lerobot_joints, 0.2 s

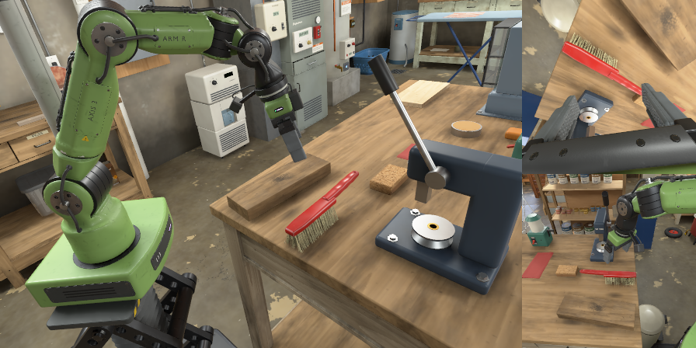R joints 0 24 23 90 24 49 0, 482 89 1121, 28 0 -96, 0 100 0, 94. Torso joints 248. Camera 446 -574 1451, -7 86 -51, 99 0 -13
{"j1.pos": -0.4, "j2.pos": 24.4, "j3.pos": 23.1, "j4.pos": 89.6, "j5.pos": 23.6, "j6.pos": 49.5, "j7.pos": -0.1, "grip.pos": 100, "t1.pos": 247.9}

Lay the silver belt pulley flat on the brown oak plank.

{"j1.pos": 3.9, "j2.pos": 27.3, "j3.pos": 21.9, "j4.pos": 92.8, "j5.pos": 19.4, "j6.pos": 35.1, "j7.pos": -1.3, "grip.pos": 100, "t1.pos": 247.9}
